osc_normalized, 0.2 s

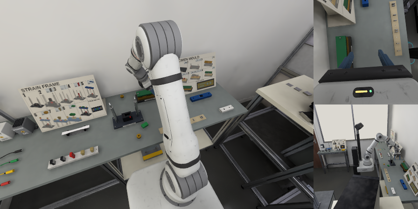R 582 -59 195, -1 -47 -88, -100 1 0, 76. Base. Camera -3 124 734, 63 -22 -75, -33 -94 0

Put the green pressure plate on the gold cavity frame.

[-0.005, 0.000, 0.004, 0.000, 0.000, 0.000, -0.38, 0.000, 0.000, 0.000]
